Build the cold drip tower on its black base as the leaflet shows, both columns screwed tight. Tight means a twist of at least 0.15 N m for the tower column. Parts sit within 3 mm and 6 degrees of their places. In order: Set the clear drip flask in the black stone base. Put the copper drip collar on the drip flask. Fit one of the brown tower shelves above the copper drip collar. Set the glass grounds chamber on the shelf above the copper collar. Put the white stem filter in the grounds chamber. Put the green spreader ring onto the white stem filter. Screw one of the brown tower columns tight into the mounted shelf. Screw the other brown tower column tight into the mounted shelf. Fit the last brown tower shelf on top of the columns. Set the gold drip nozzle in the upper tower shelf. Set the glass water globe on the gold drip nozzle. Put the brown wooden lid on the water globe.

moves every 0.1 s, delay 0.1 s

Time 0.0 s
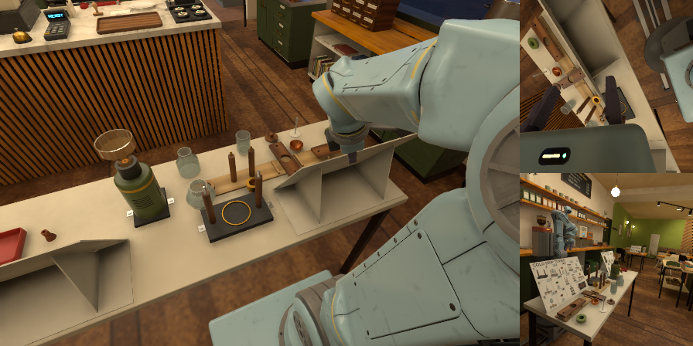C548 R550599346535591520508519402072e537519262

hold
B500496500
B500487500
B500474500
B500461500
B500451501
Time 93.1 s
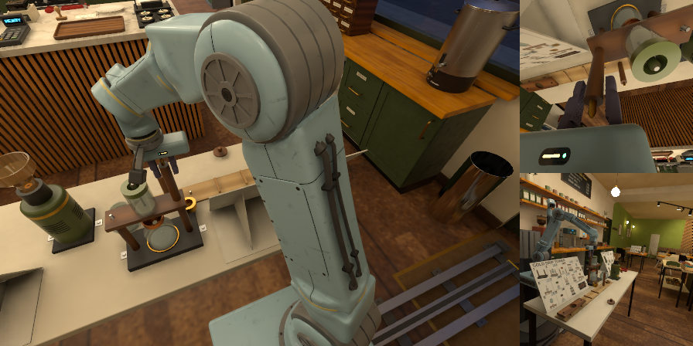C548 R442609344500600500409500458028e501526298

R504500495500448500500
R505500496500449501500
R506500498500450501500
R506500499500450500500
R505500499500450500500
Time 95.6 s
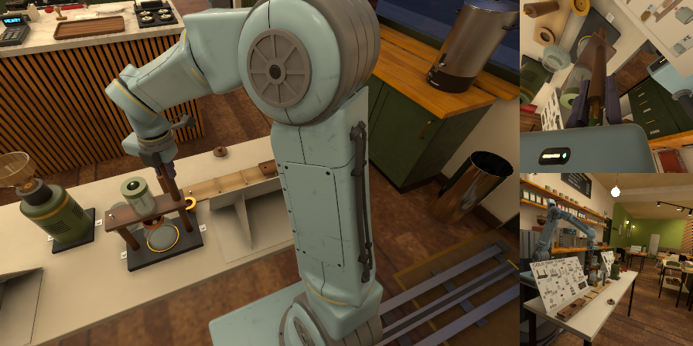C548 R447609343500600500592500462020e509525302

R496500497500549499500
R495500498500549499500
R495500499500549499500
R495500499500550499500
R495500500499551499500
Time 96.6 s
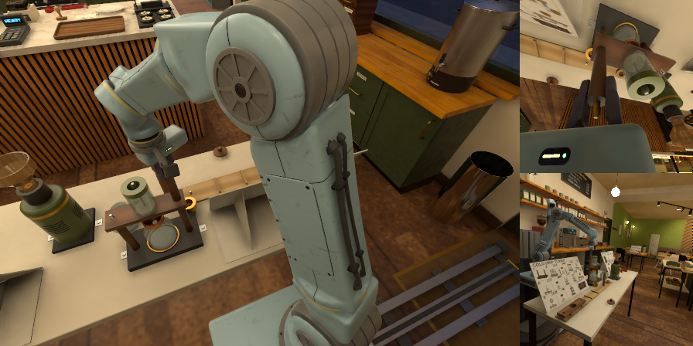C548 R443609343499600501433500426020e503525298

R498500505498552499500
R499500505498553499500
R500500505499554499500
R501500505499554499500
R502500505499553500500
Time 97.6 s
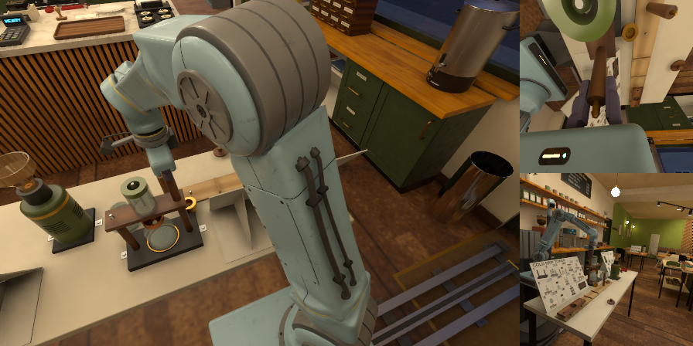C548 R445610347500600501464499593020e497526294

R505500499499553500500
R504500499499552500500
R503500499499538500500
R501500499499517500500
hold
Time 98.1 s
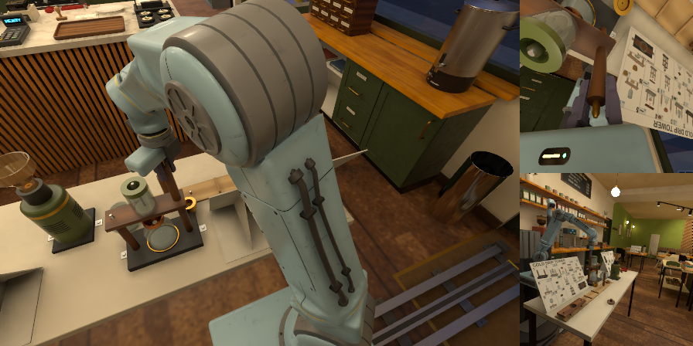C548 R447610347500600500545499589020e496526291

hold
R500500500499500500510
R500500500499500500508
hold
hold
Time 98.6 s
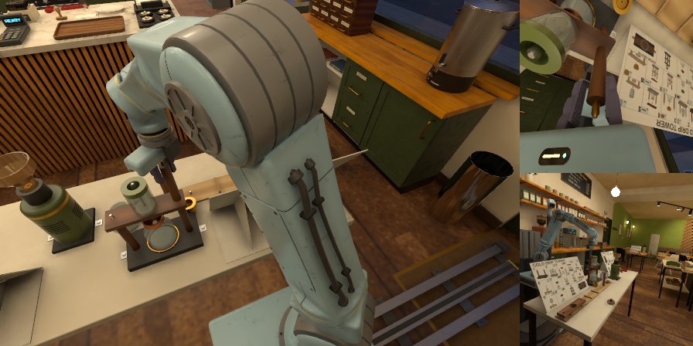C548 R447610347500600500546500589028e496526291

R499500500500495500500
R498500502500476500500
R496500504500457501500
R495501503500449501500
R494500501500448500500
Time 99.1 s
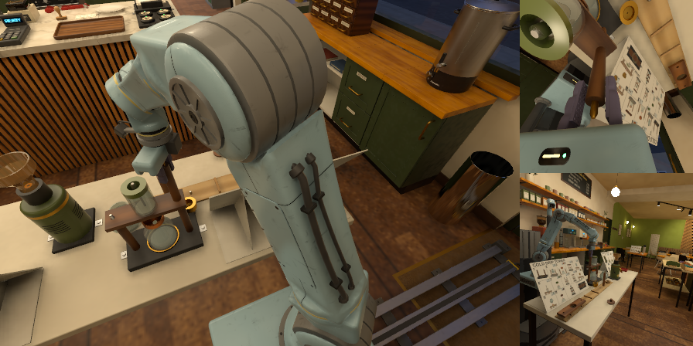C548 R446610348500600500503500600028e496526293

R494500500500447500500
R494500498500447500500
R495500497500446500500
R496500496499446501500
R497500495499447501500
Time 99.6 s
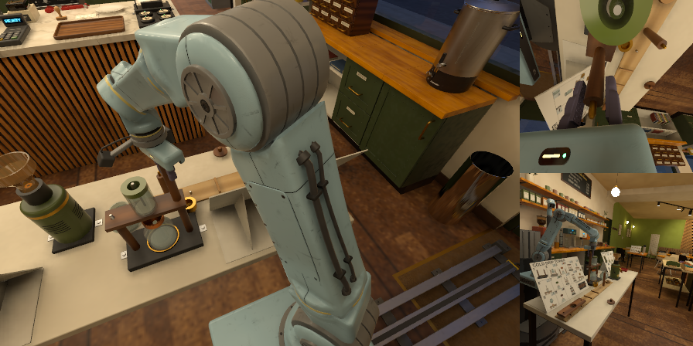C548 R443610347500600500417500555028e498527296

R498500494500447500500
R498500493500446500500
R500500494500446501500
R501500494500447501500
R502500494500448500500
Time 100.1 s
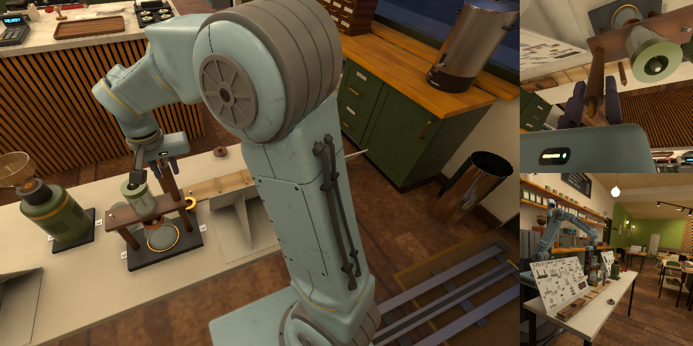C548 R442610344500600500409500458028e501526298

R503500495500448500500
R505500496500448501500
R506500497500449501500
R505500498500450500500
R505499499500450500500
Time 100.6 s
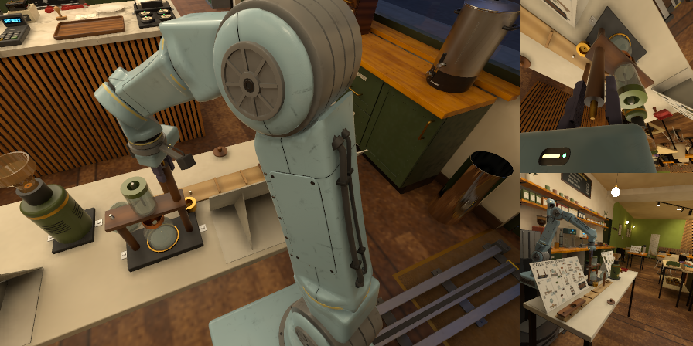C548 R444610342500600500485500401028e505525299

R506500500500451501500
R506500501500451501500
R505500502500451501500
R505500503500450501500
R505500504500451500500
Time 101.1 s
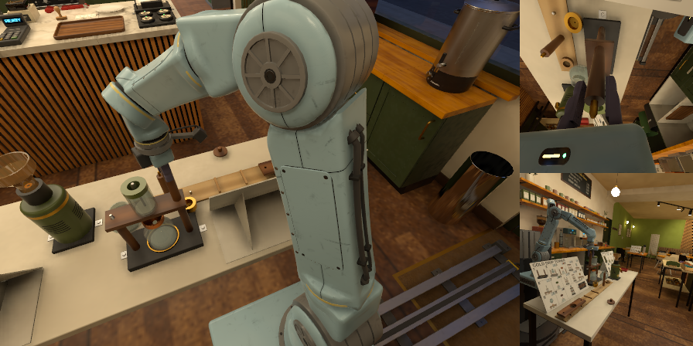C548 R447610342500600500571500429028e508525301

R503500505500451500500
R501500505499450501500e502501505
R500500505499450501471
R499500504500464500500
R500500502500485500500
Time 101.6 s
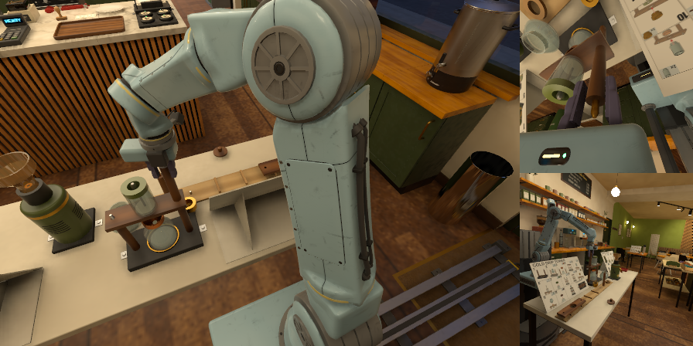C548 R448610344500600500599500514026e510525304

hold
hold
hold
hold
hold
R500500498500521500500
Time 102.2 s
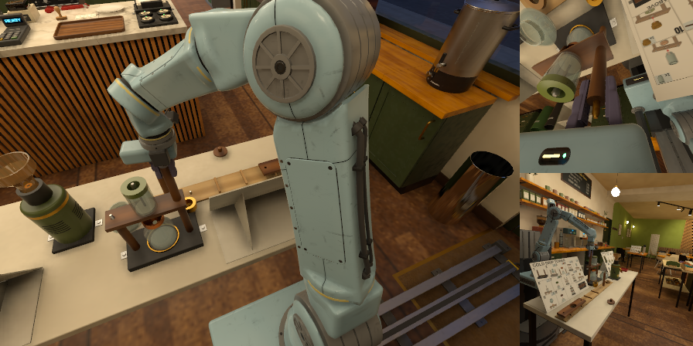C548 R448610345500600500598500520020e510526305

R499500496500542500500
R498500496500549499500
R497500496500549499500
R497500496500549499500
R496500497500549499500
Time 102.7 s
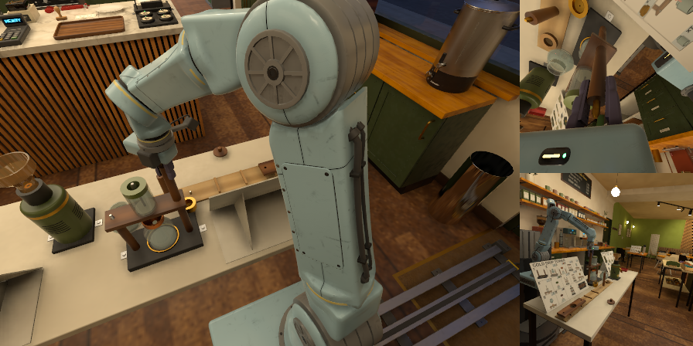C548 R447610343499600500589501454020e509525302

R495500498500549499500
R495500499500550499500
R495500500499551499500
R495500500499551498500
R495500501499550498500
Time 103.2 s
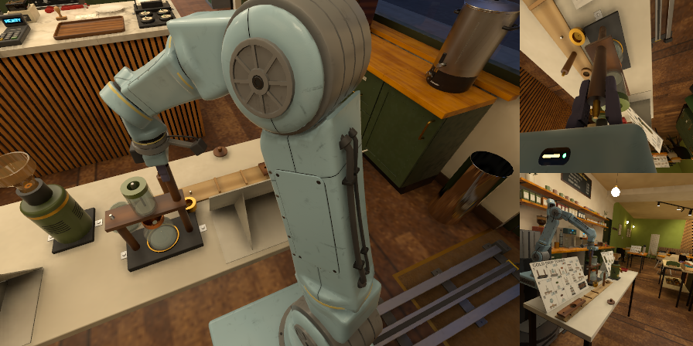C548 R445610342499600501513501401020e506525299

R495500502499551499500
R496500503499552499500
R496500504499551499500
R497500504498551499500
R498500505498553499500
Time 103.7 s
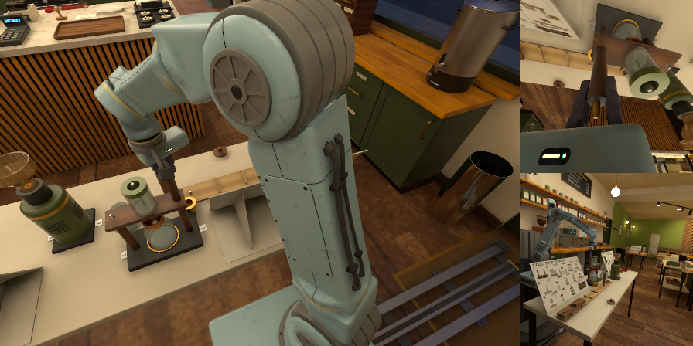C548 R443610343499600502426500433020e502525297

R499500505498554499500
R500500505499554499500
R501500505499554499500
R502500505499554500500
R502500504499554500500
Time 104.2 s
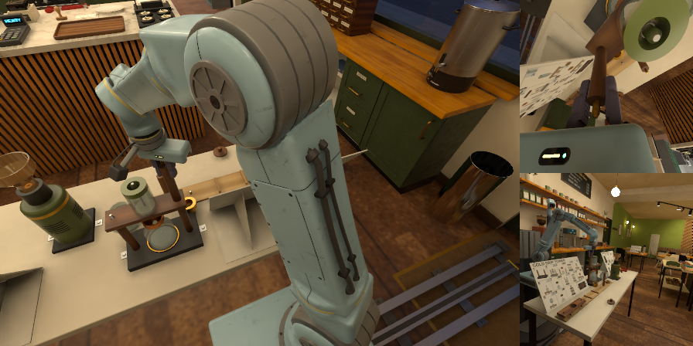C548 R443610346500600501404500527020e499526296

R503500503499553500500
R504500502499553500500
R504500501499553500500
R504500501499554500500
R504500499499552500500
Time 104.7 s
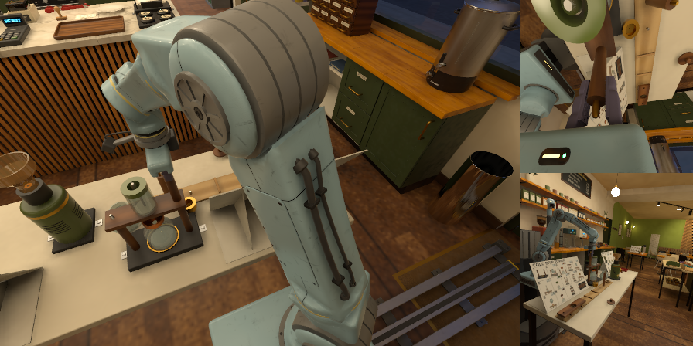C548 R445610347501600501474499596020e497526293

R504500499499551500500
R502500499499538500500
R501500499499517500500
R500500500
hold
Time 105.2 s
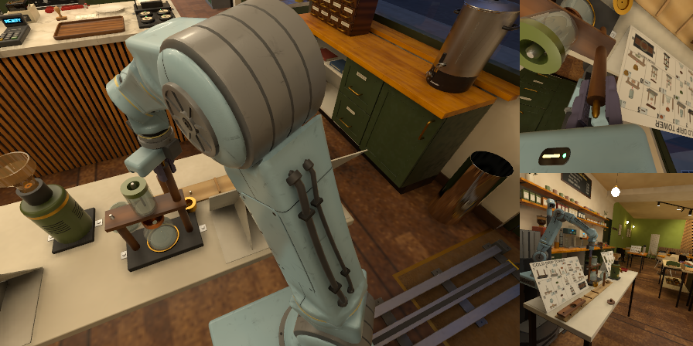C548 R447610347500600500545499589020e496526291

R499500500499500500510
R499500500499500500509
hold
hold
hold
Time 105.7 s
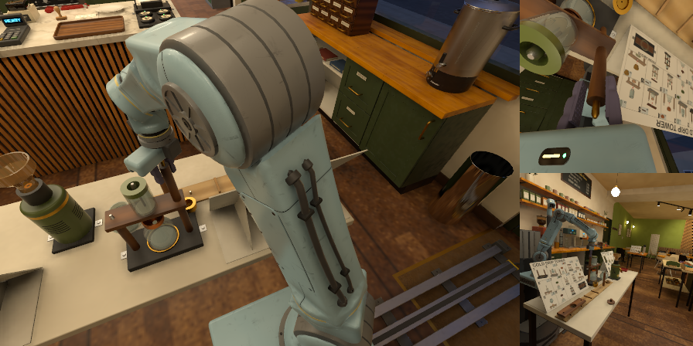C548 R447610347501600500546500589029e495526291

R499500501500486501500
R497500503500464501500
R496500504500451500500
R495501502500448500500
R494500500500448501500
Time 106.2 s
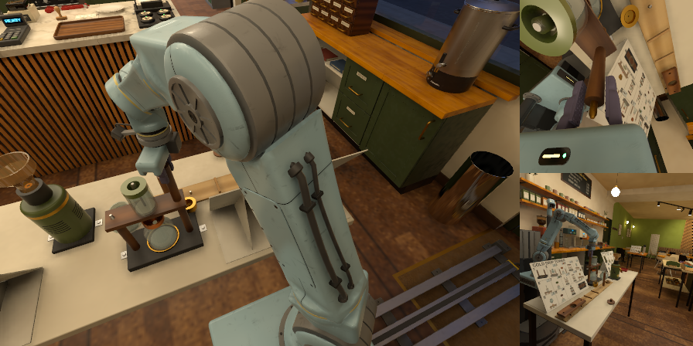C548 R445610348500600500492500600029e496526293

R494500499500448500500
R494500498500448500500
R495500496500447500500
R496500495500445501500
R497500495500446501500
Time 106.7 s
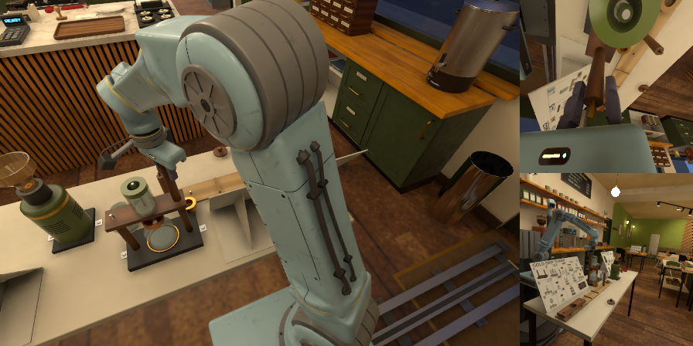C548 R442610347500600500411500546029e497527296

R498500494500448500500
R500500493500448500500
R501500494500447500500
R502500495500448500500
R503500495500448500500
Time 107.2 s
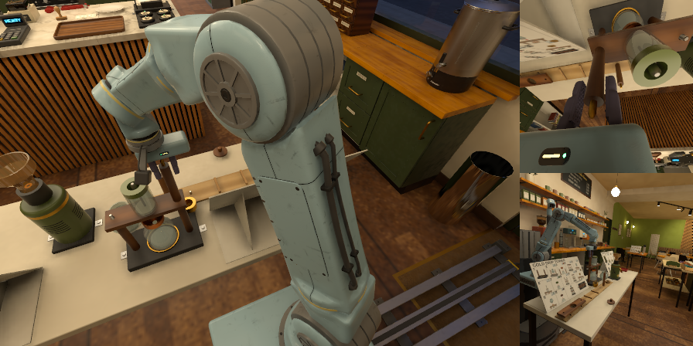C548 R442610344500600500413500450029e501526298

R504500495500448501500
R504500496500450501500
R505500497500450500500
R506500498500449500500
R506500499500449501500
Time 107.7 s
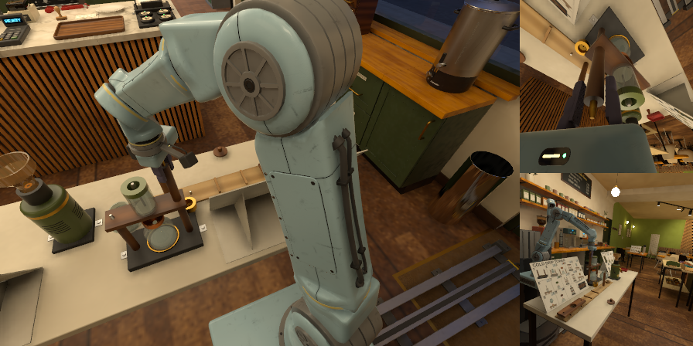C548 R444610341500600500492500400029e505525299

R506500500500450501500
R505500502500451500500
R504500504500450500500
R503500504499457500471
R502499502500475500500
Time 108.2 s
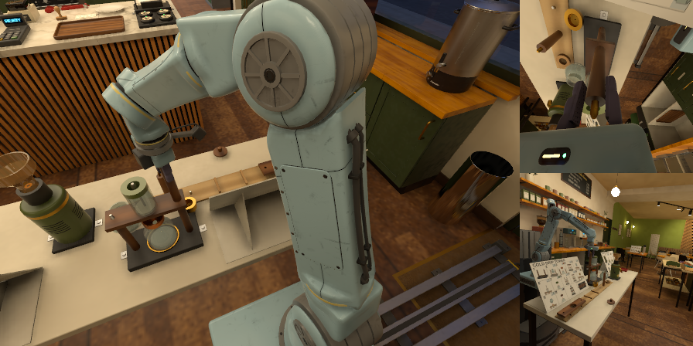C548 R447610342500600500576500435029e508525301

hold
R500500500
hold
hold
hold
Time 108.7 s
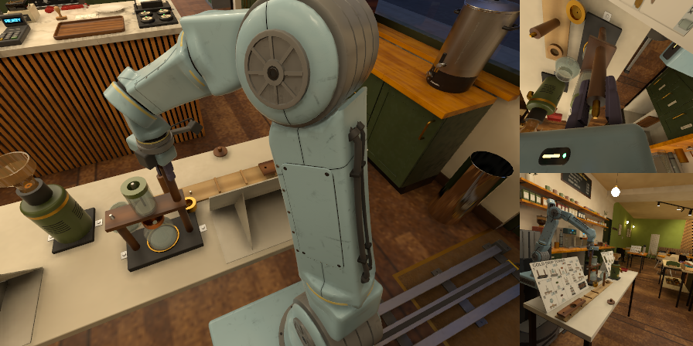C548 R447610343500600501585500447020e509525302

hold
R498500498499521500500
R496500498499542500500
R495500498499549500500
R495500499500551500500
R495500500500551500500
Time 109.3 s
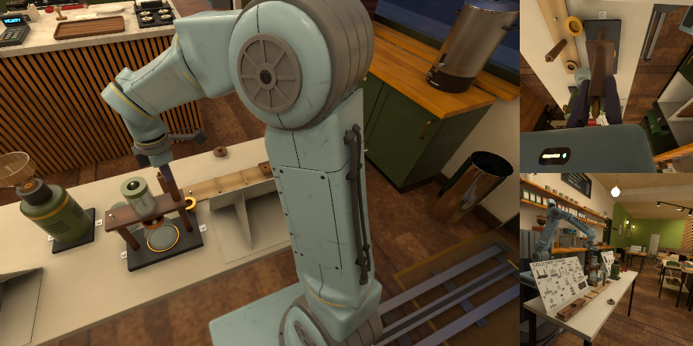C548 R446610342500600500549501413020e507525301

R495500501499551499500
R495500501499552499500
R495500502500551499500
R496500503499551499500
R497500504499551499500
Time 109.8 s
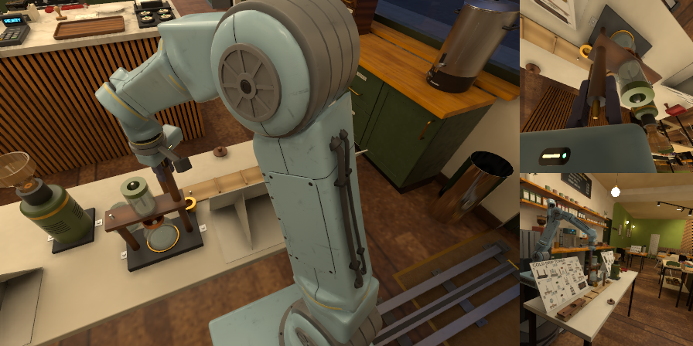C548 R443610343500600501455501411020e504525299

R497500504499551499500
R498500504499552499500
R499500505499553499500
R500500505499553499500
R501500505499554499500
